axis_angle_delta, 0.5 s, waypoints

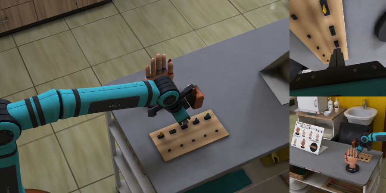R 743 189 53, 35 11 -93, -30 95 0, 0. Camera 501 -905 1480, 6 65 -75, 99 -13 -4

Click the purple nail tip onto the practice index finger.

position: -0.7 2.6 11.4; rotation: -0.02 0.02 1.00 0.8
